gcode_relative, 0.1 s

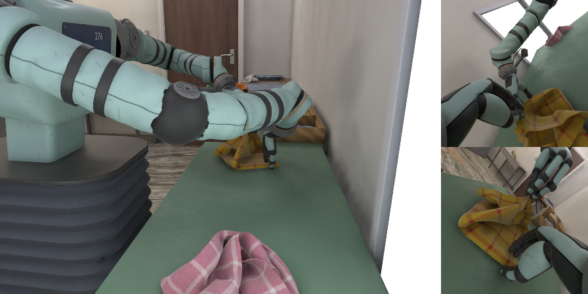R 487 138 14, -2 8 -100, -21 97 8, 26, tips 13 20 104, 18 59 105, 4 59 105. L 408 207 96, 24 -24 -94, -66 67 -34, 0, tips 14 -36 103, 18 -43 104, 4 -44 105. Base. Camera 489 -668 297, -15 95 -29, 99 15 -1

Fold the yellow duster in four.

T1 G91 G1 X0.3 Y-0.7 Z-0.8 A0.0 B0.0 C0.0 S26.6
